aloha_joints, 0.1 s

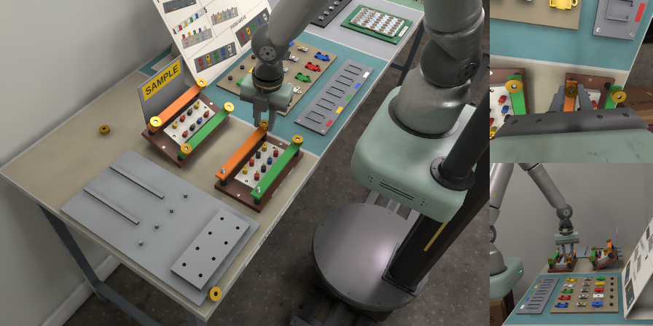R joints -51 23 -17 129 14 29 101, 353 222 68, 0 0 -100, -98 -20 0, 24. Torso joints 499. Base. Camera 18 841 755, 34 -54 -77, -84 -55 2
[-0.885, 0.397, -0.302, 2.258, 0.238, 0.514, 1.771, 0.22, 0.499, 0.000, 0.000, 0.000]

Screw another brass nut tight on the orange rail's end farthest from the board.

[-0.889, 0.393, -0.306, 2.260, 0.238, 0.515, 1.780, 0.36, 0.499, 0.000, 0.000, 0.000]
